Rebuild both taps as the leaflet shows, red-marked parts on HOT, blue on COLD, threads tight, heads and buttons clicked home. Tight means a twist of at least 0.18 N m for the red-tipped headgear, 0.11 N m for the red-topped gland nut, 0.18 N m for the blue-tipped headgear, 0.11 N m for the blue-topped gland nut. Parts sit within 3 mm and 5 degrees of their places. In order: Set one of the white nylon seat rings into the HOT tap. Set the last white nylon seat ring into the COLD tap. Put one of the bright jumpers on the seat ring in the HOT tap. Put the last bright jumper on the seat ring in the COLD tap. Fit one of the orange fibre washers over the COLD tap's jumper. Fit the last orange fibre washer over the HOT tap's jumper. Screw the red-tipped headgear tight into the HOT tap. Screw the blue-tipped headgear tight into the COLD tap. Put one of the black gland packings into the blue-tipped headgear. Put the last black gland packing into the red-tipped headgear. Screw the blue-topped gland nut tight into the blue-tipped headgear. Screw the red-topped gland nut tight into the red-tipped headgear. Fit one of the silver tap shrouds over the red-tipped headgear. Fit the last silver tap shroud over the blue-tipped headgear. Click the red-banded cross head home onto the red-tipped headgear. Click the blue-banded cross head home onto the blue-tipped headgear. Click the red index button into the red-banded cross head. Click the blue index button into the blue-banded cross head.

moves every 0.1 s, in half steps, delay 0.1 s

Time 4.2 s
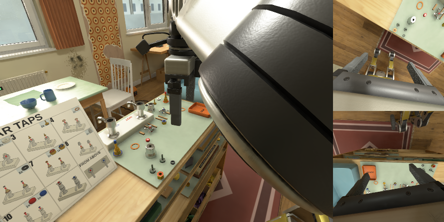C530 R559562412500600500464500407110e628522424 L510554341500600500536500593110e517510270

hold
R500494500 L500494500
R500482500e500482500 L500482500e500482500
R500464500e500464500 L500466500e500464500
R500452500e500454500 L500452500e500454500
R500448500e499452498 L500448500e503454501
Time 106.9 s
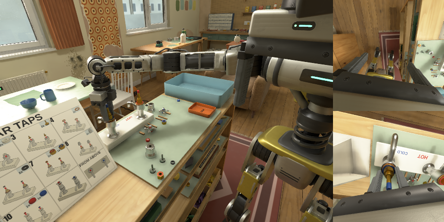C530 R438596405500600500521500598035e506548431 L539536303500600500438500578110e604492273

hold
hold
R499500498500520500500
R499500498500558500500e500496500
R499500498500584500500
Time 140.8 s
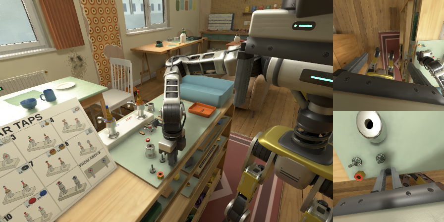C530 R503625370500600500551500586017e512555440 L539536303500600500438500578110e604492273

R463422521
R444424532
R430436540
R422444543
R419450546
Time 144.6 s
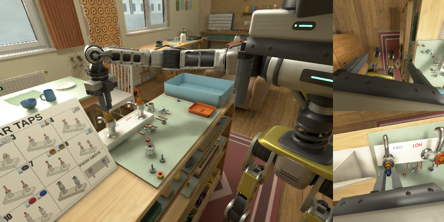C530 R439588405500600500551500586017e505545430 L539536303500600500438500578110e604492273

R500518500
R500510500500500500510
R500504500500500500507
hold
hold
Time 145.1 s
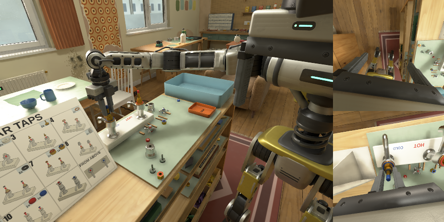C530 R439591405500600500551500586024e505547431 L539536303500600500438500578110e604492273

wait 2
R500478500
R501454504
R509438524
R518440553500500500503
R527472582
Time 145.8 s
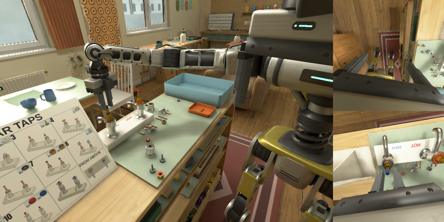C530 R439583407500600500551500586024e506544431 L539536302500600500438500578110e604492273

R534508600
R536536600
R533542597
R535542596
R535542598
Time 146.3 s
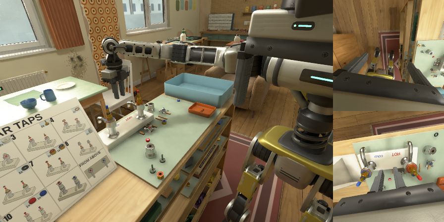C530 R448586434500600500551500586027e519542452 L539536302500600500438500578110e604492273

R534542599
R533542597
R535542598e538486532
R535542598e531490525
R533542597e526492518
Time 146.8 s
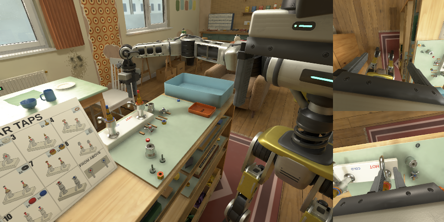C530 R457597458500600500551500586027e529538460 L539537302500600500438500578110e604492273

R533544597e518496512
R532550595
R530558585
R523568564
R514574542500500500500
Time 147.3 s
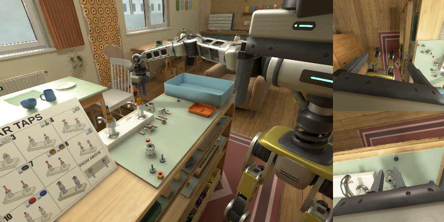C530 R465610483500600500551500586027e532538463 L539536303500600500438500578110e604493273

R506560521
R502538506
R500520500
R500510500
hold
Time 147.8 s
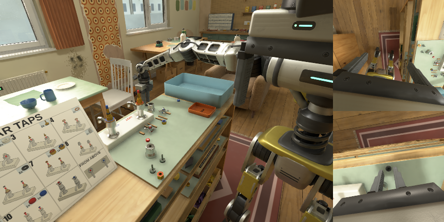C530 R467623489500600500551500586027e527542459 L539536302500600500438500578110e604493273

hold
hold
R500512500
R501524497
R501522497
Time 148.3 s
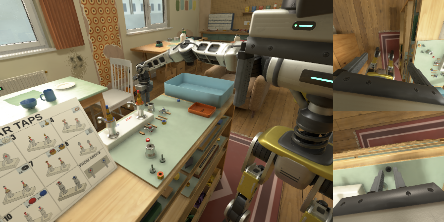C530 R467624489500600500551500586027e527542459 L539536303500600500438500578110e604493273

R500512500
hold
hold
hold
R500500500500500500485
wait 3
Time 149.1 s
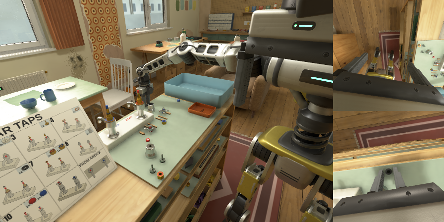C530 R467628489500600500551500586027e526544458 L539536303500600500438500578110e604493273

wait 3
R500500500500500500494
hold
hold
R500480500
R499458498
R500432496
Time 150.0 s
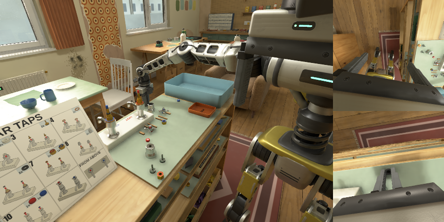C530 R467625489500600500551500586016e528542460 L539536303500600500438500578110e604493273

R500414489
R501408474
R499412458
R497420443e527484515
R497430431e521492511
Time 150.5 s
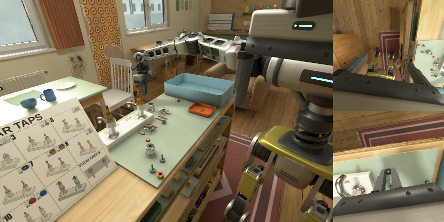C530 R467602482500600500551500586016e537534465 L539536303500600500438500578110e604492273

R497438420
R497442415
R497444415
R496446416
R495448414
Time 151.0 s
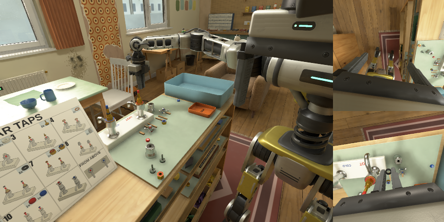C530 R466586460500600500551500586016e538533466 L539536303500600500438500578110e604492273

R496452416
R498470428
R498490445
R499506470
R498514490
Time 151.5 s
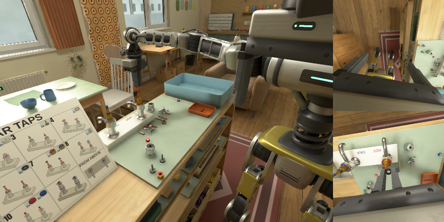C530 R466577443500600500551500586016e534535464 L539536302500600500438500578110e604492273

R499512498
hold
hold
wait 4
R500508500
R500514500
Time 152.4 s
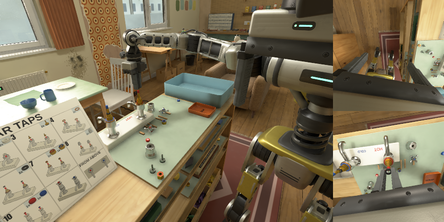C530 R466580441500600500551500586016e534535464 L539536303500600500438500578110e604492273

R500516500
R500516500
R500512500
R500508500
hold
